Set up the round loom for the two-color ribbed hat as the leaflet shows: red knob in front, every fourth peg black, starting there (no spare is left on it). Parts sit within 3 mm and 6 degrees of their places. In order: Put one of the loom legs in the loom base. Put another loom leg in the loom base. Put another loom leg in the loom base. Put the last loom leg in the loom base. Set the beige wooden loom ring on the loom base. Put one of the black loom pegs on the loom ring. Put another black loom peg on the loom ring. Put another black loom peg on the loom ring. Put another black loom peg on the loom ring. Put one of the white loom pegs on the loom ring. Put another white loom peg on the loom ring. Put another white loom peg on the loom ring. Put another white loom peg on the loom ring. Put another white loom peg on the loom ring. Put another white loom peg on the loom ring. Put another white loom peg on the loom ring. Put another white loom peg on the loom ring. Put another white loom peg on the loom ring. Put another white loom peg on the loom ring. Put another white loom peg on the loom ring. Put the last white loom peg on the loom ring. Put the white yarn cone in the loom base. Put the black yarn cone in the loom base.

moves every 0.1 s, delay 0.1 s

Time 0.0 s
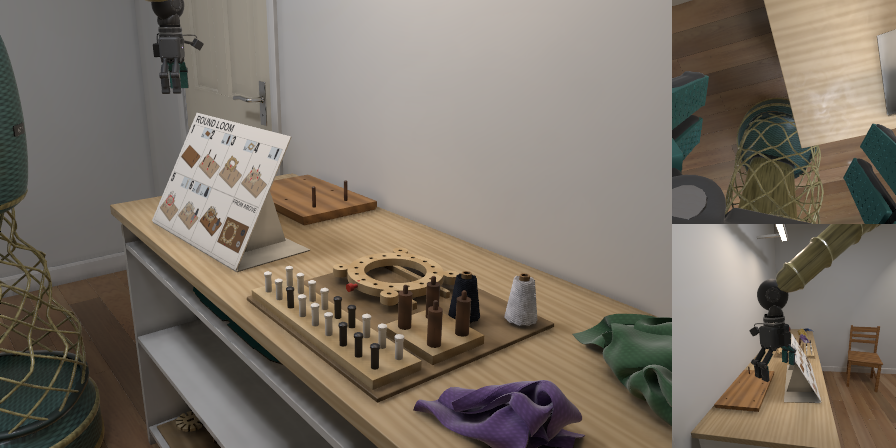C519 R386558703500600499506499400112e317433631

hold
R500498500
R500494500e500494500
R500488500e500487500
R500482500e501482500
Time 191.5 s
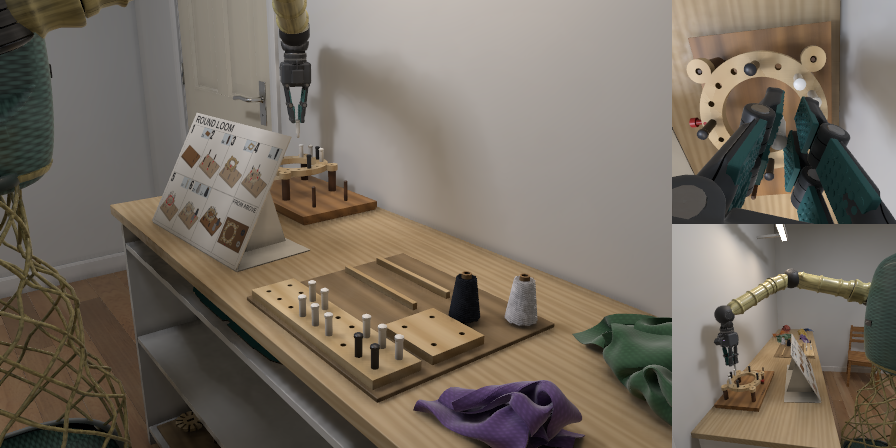C519 R468575703500600499598501520013e461472592

R493515510
R499509502
hold
hold
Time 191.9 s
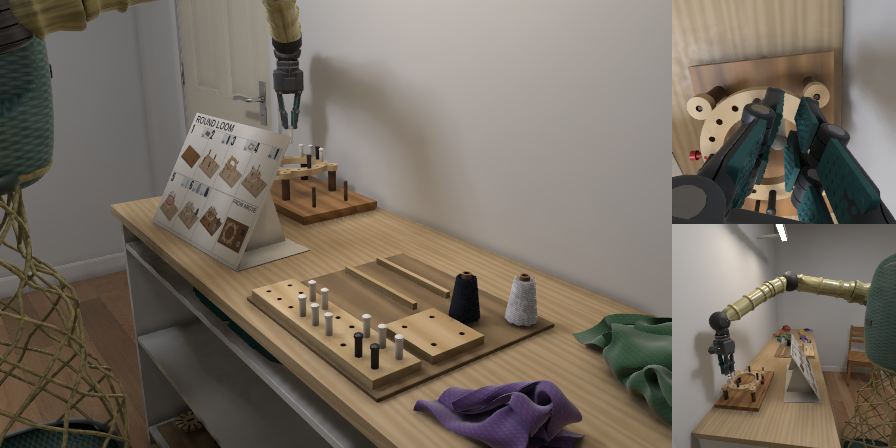C519 R464581710500600499598500520013e458477599

hold
hold
hold
R500500499
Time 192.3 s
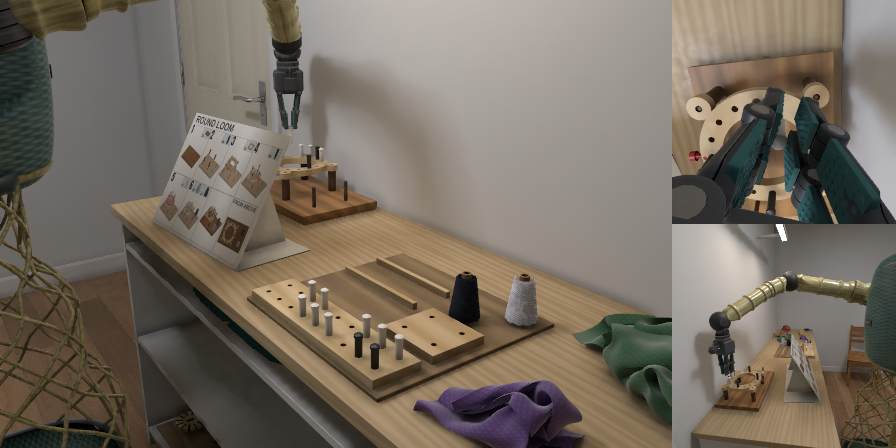C519 R464581710500600500598500520013e458476599

hold
R500499499
hold
hold
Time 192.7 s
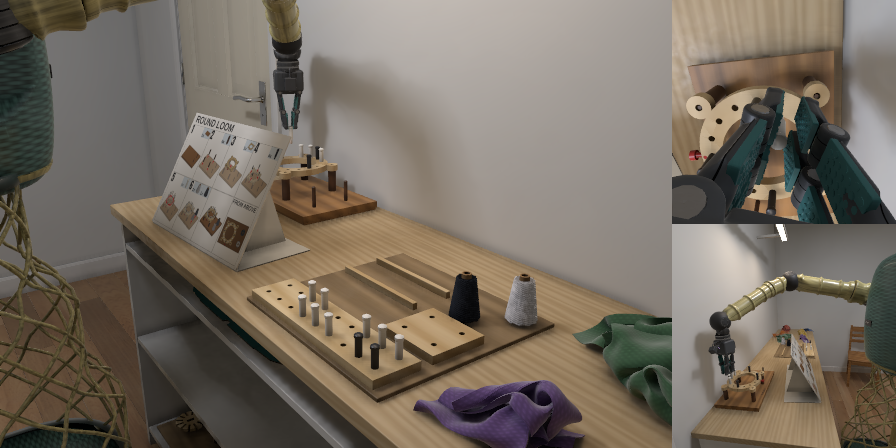C519 R464581709500600500598500520013e458476598

R499511500
R499521501
R499524501
R500519500e501512502
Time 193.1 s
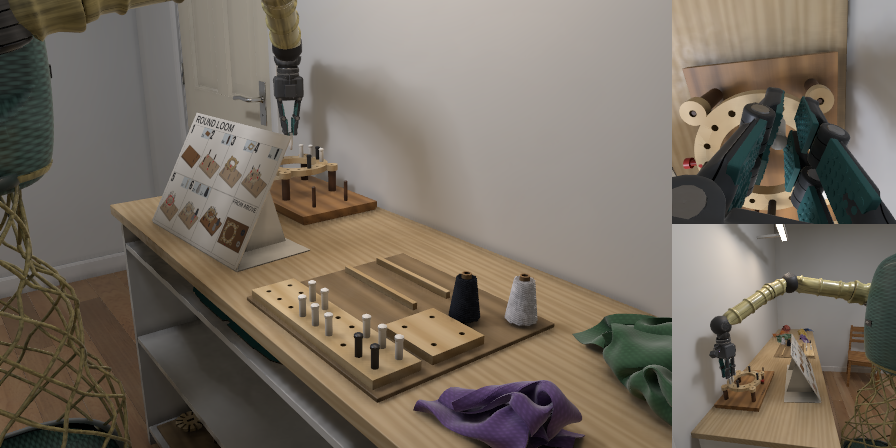C519 R464587710500600500598500520013e458479600

R499515499e502511500
R500511499
R500509500
R500509500
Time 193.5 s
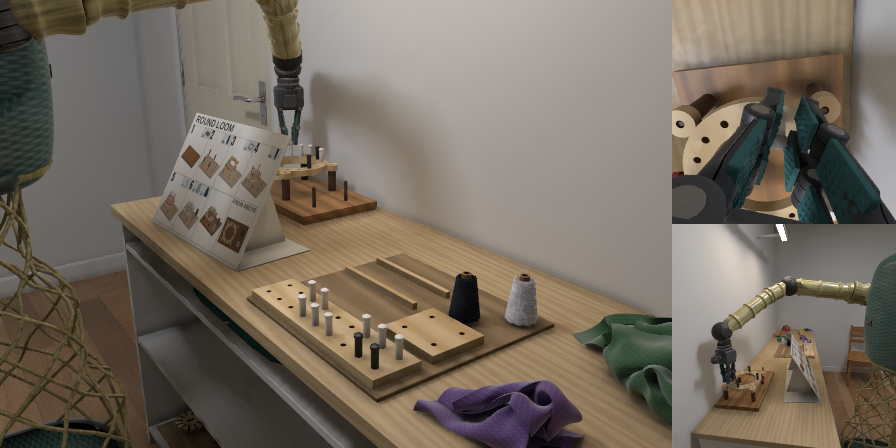C519 R464593709500600500598500520013e459483601

hold
hold
R500501499501501500510
R500501500500501500504
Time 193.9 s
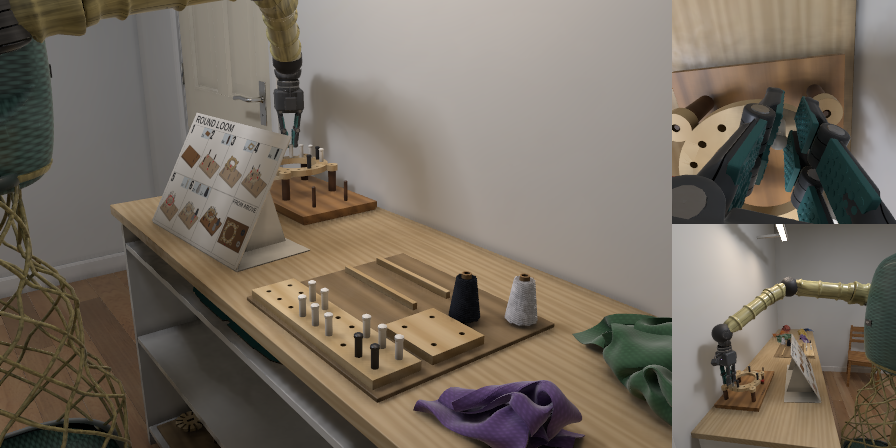C519 R464594709500600500598500520013e458484601

R500499500500500500500
R499490500
R502481497
R509479484500498500500
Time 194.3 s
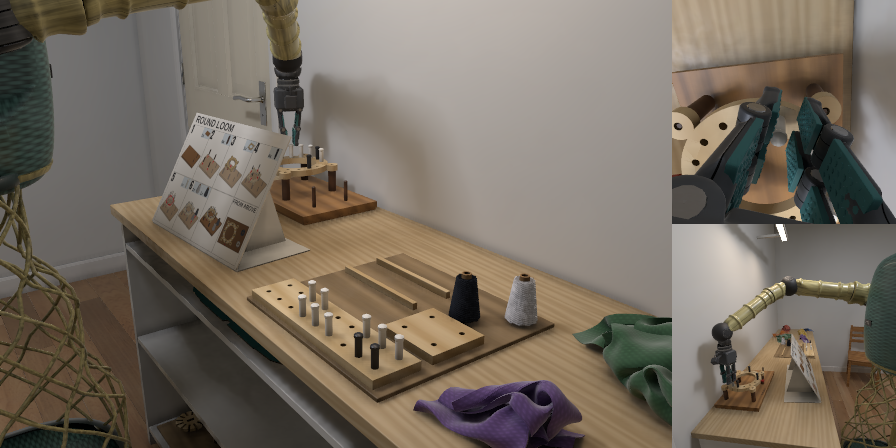C519 R464592709500600500598500520017e458483601

R518482470500495500509e517484471
R524490460500494500500e522488461
R526497454500494500500e522490459
R524501452499494500500e521493458
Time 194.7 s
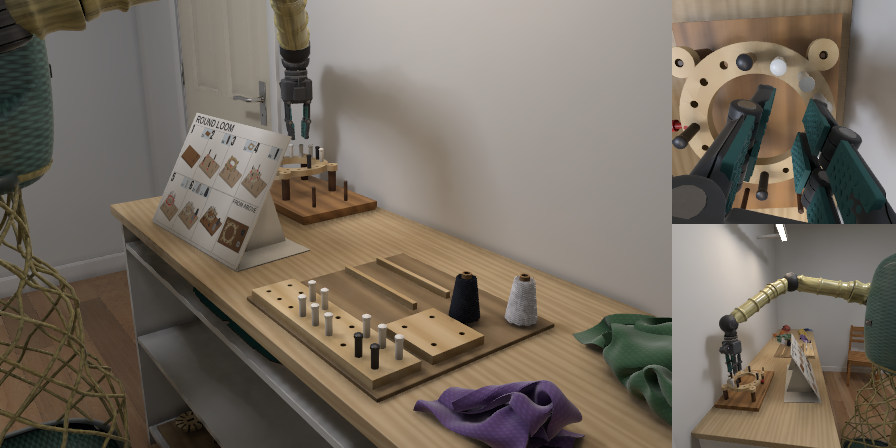C519 R472586695501600501596499526026e465476589

R522501452499494500500
R521500451500493501500
R519500450500493501500e516493455
R517501449499493500500e514495455
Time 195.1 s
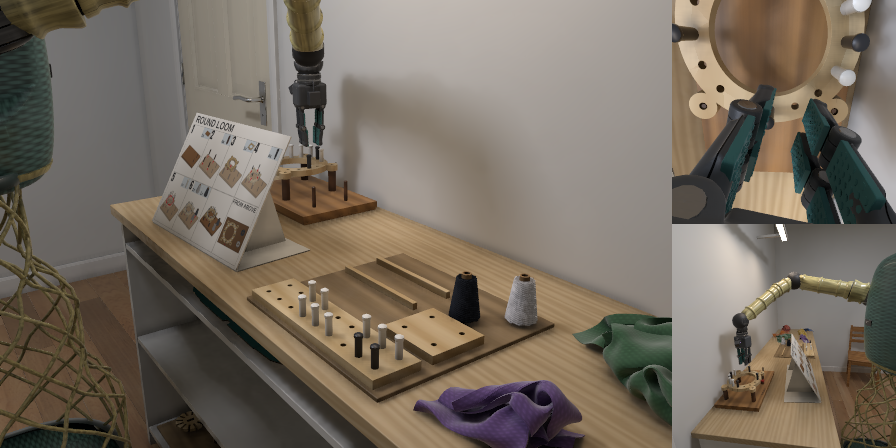C519 R482586674500600501593500536026e473472570

R516501450499493500500e512495455
R514501449499493500500e510495454
R512501448499494500500e508495453
R511500448500493500500e507497452
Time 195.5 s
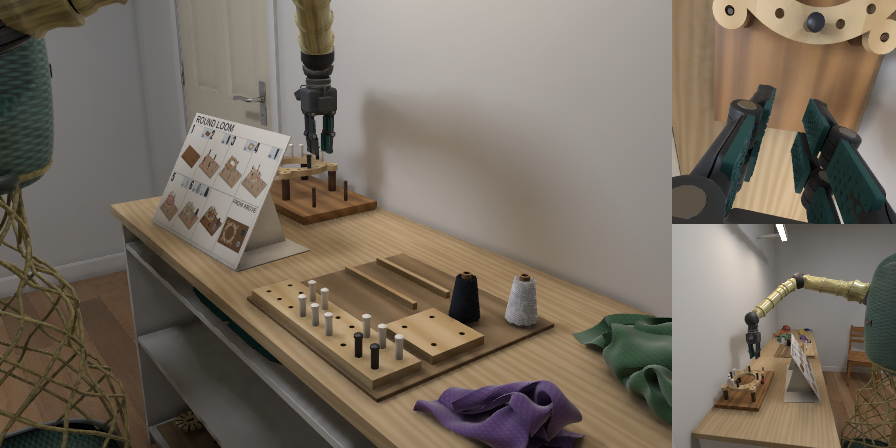C519 R488587651501600500589499546026e478470549

R510500448500493501500e505496451
R509501448499493501500e503498452
R508501448499493500500e501499452
R506501447499493500500e499499450
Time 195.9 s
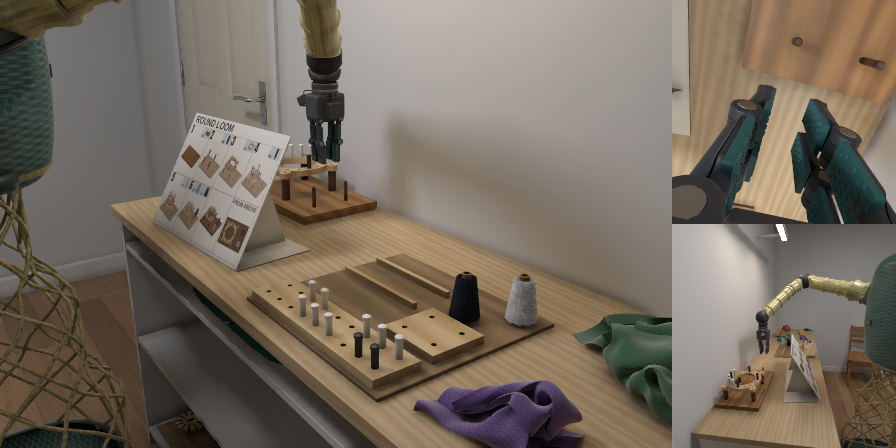C519 R493587628500600501584500555026e480468527

R505500447500493500500e497501450
R505500447499493500500e495501449
R506501447499493500500e493503450
R506501448499494500500e491505450
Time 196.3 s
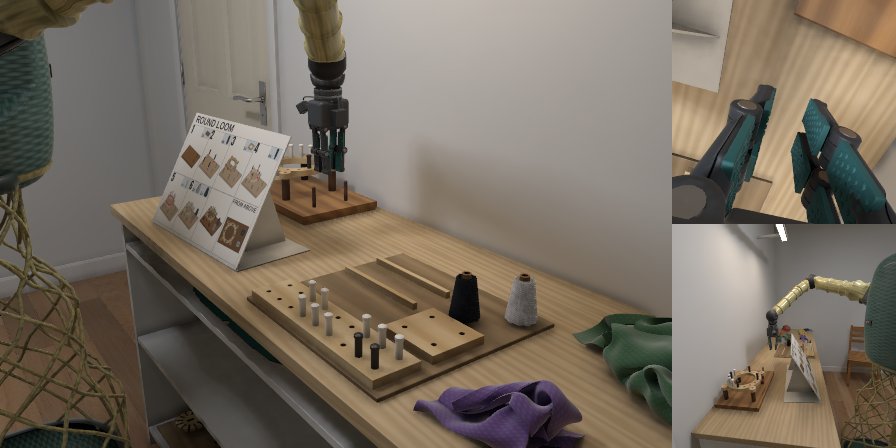C519 R495587604501600501577499564026e478468504

R505501447499494500500
R503500447500493501500
R502500447500493501500e484511448
R502501447499493500500e481513446
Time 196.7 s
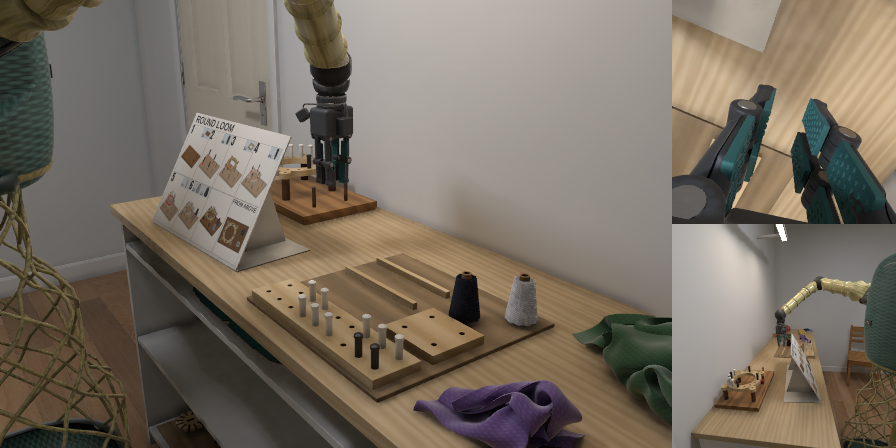C519 R497588581500600501570499571026e473471481

R501501447499493500500e479516449
R499500447499493500500e475520446
R498500448499493500500
R496501447499493500500
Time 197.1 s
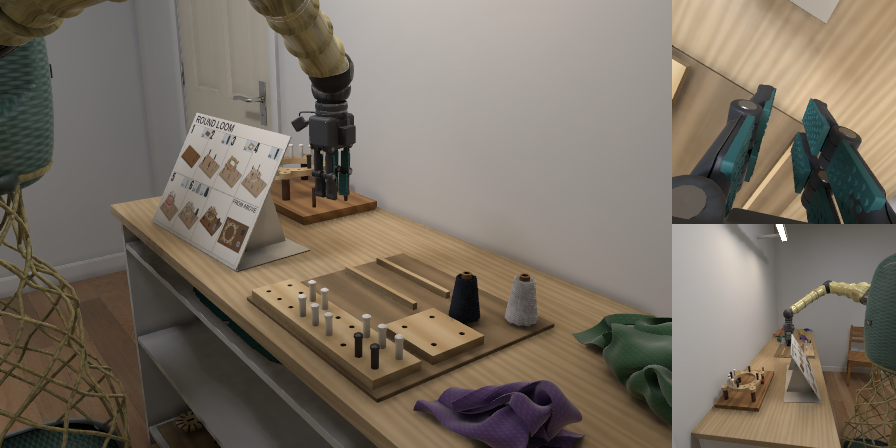C519 R497588557500600501562499578026e463478456

R494501448499494500500
R492501452499494500500
R492501457499494500500
R490501460499495500500
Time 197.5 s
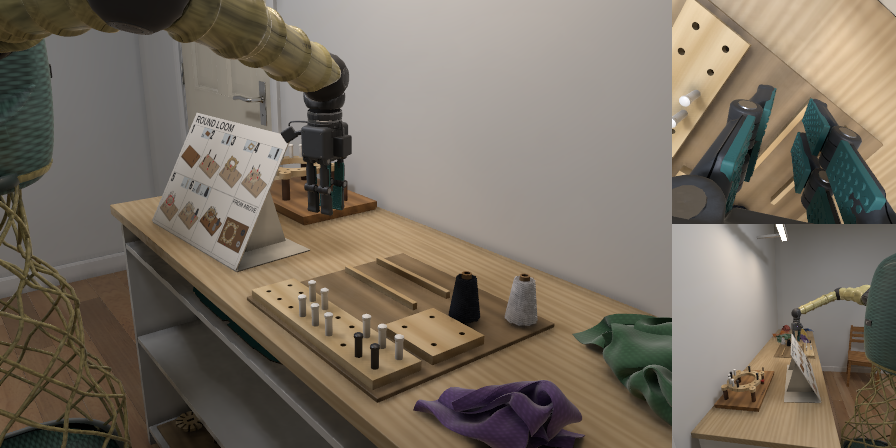C519 R494589535500600501554499584026e446494433

R488501460499495500500e457551465
R487503459499495500500e457542471
R486514458498496500500e458534475
R487525462498496500500e462529480
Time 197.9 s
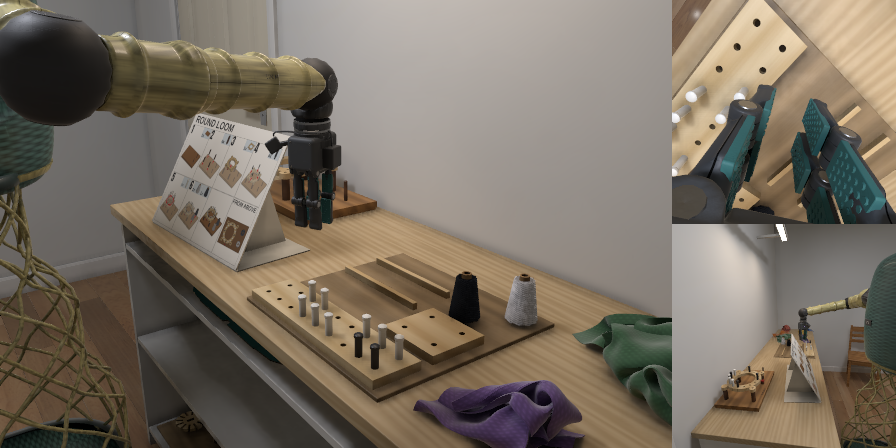C519 R489590518500600501547499588026e427516417

R491533473499497500500e475516488
R495535486e491505496
R498528494499499500500
R500517498
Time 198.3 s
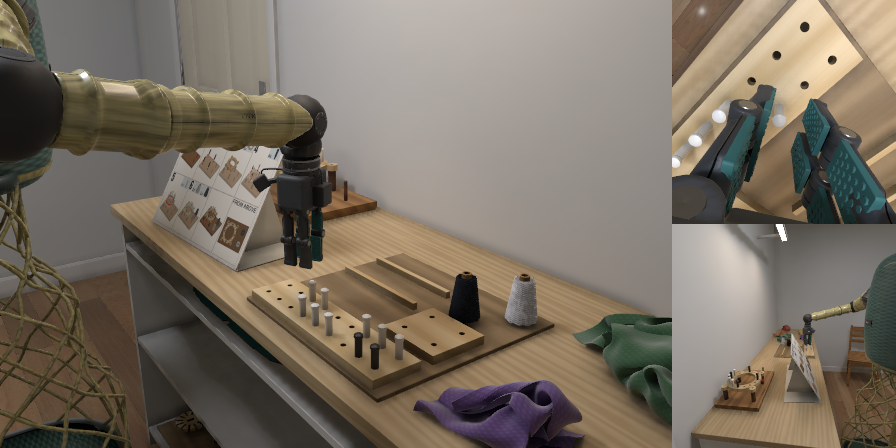C519 R485605507500600501544500590026e415524411

R499508500
hold
hold
hold
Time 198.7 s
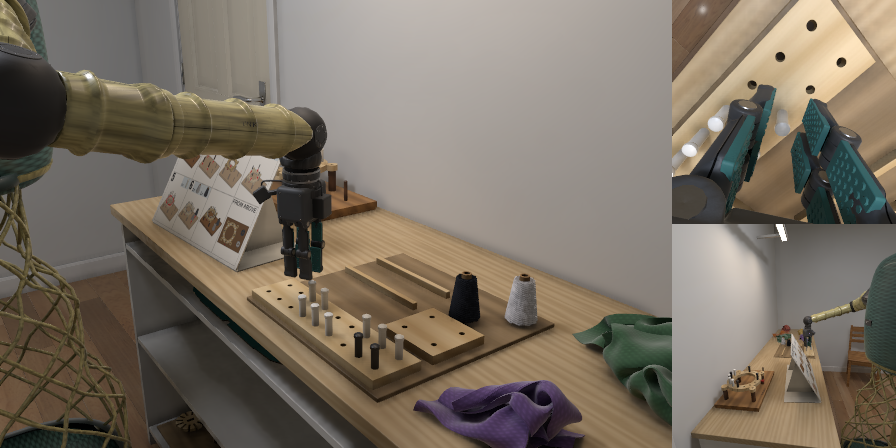C519 R485608507500600500544500590026e416524412

hold
hold
R499499501
R499499502
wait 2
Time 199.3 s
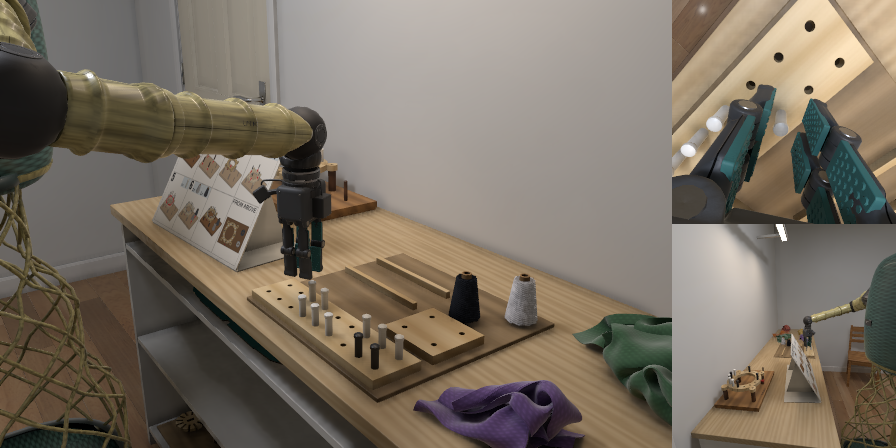C519 R485608507500600500544500590026e416523412

hold
R500505501
R500511501
R500512501
R500510501
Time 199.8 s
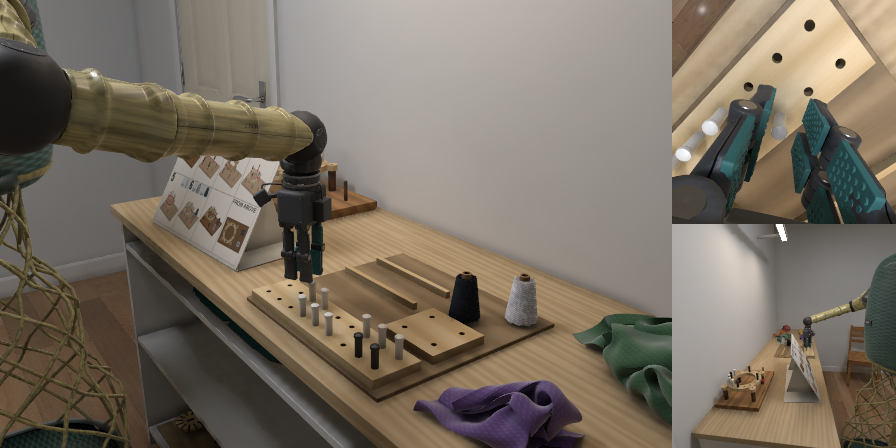C519 R485611508500600500544500590026e418522412

hold
R499501500
hold
R500500500500500500481
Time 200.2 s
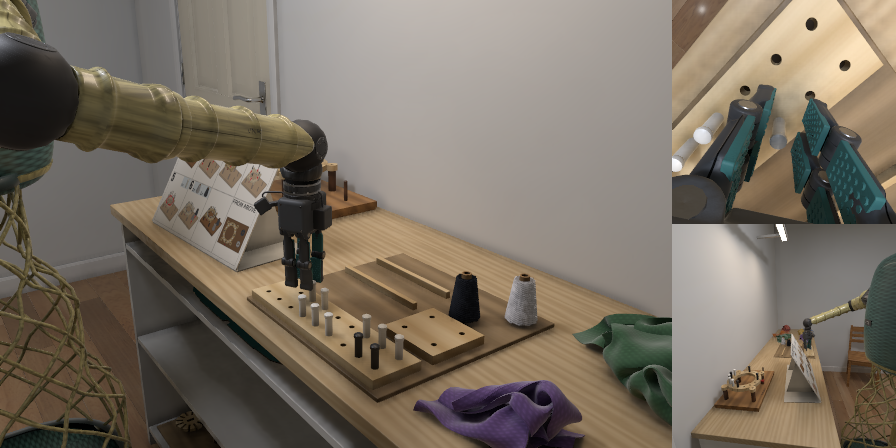C519 R485613508500600500544500590026e419522413

hold
hold
R499499501
R499498501
